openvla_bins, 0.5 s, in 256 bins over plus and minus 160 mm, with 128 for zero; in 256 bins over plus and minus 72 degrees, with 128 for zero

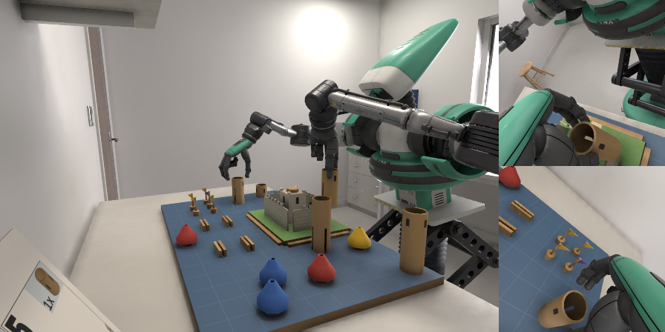R -45 35 1086, 3 98 19, -93 9 -35, 60, tips 15 8 125, 24 84 126, 7 84 125, -10 40 66, -21 39 60. L 218 15 803, 3 99 17, -32 17 -93, 37, tips 16 -20 125, 24 -72 125, 6 -71 125, -10 -43 56, -22 -42 51. Base. Camera 347, -3 -98 -18

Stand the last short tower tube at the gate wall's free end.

128 138 130 128 128 128 121 128 133 128 128 122 128 128 121 128 128 128 128 128 128 128 129 134 129 128 128 128 58 128 128 128 128 128 128 128 128 128 128 128 128 128 128 128 128 128 128
